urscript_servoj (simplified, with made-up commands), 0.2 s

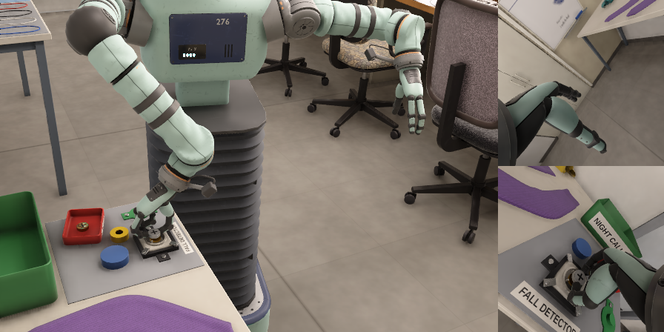R joints 108 31 -125 92 -119 89 -49, 507 -169 18, 0 0 -100, 26 -97 0, 10, tips 14 23 91, 15 54 91, 6 37 53. L joints -16 78 34 131 95 -85 56, 381 411 180, 0 0 -100, -100 0 0, 81, tips 13 10 103, 18 -89 104, 3 -89 105. Torso joints 224. Base. Camera 1423 -189 718, -84 20 -51, 21 98 4
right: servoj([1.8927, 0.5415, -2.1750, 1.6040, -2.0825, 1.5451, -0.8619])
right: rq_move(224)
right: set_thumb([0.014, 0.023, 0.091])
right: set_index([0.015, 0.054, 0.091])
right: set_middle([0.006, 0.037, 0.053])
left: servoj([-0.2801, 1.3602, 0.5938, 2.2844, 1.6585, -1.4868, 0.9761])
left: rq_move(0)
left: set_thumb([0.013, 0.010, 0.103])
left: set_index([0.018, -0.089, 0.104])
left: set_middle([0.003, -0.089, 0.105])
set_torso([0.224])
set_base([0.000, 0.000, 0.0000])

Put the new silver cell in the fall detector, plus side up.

right: servoj([1.8827, 0.5342, -2.1761, 1.5944, -2.0856, 1.5410, -0.8579])
right: rq_move(255)
right: set_thumb([0.015, 0.031, 0.088])
right: set_index([0.017, 0.046, 0.088])
set_base([0.000, 0.000, -0.0003])
